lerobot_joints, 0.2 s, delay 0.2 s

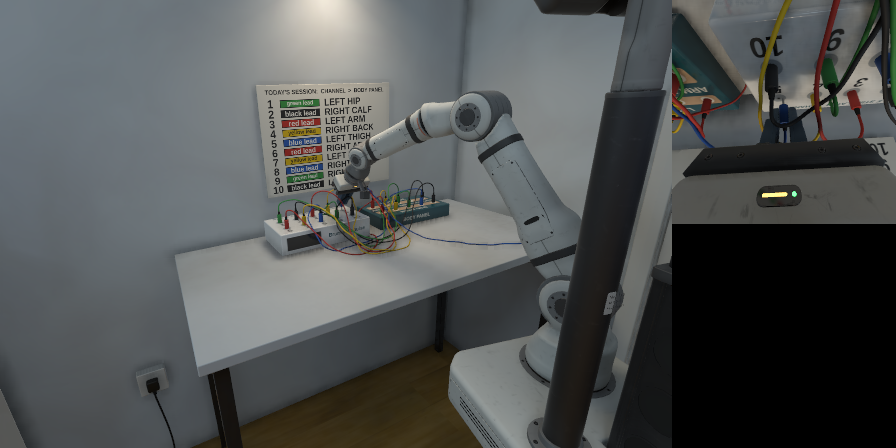R joints -25 30 83 -16 28 23, 734 278 110, 63 15 -76, -23 97 -1, 12. Torso joints 270. Base. Camera -399 573 427, 92 -22 -32, -24 -97 -4
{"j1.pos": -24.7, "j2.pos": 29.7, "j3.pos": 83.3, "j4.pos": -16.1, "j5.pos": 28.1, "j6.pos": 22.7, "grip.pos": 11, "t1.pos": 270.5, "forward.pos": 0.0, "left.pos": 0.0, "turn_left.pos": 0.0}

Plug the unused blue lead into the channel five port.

{"j1.pos": -24.0, "j2.pos": 30.5, "j3.pos": 81.9, "j4.pos": -14.9, "j5.pos": 28.3, "j6.pos": 21.0, "grip.pos": 0, "t1.pos": 270.5, "forward.pos": 0.0, "left.pos": 0.0, "turn_left.pos": 0.0}
